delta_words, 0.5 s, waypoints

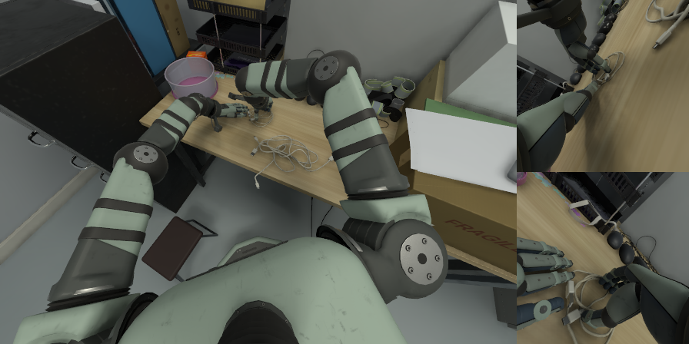R 9 520 563, -8 100 6, 47 -1 88, 51, tips 13 7 104, 18 71 105, 4 71 105, -11 72 102. L -108 548 533, 6 99 12, -71 13 -69, 25, tips 46 -87 62, 22 -120 82, 3 -129 86, -15 -121 82. Camera 1282, 0 88 48, 100 0 0

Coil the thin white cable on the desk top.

R down 2 tipaway 0t501499501i500500500m500500500r500500500 L down 1 tipaway 0 close 1t500500500i500500499m500500500r500500500
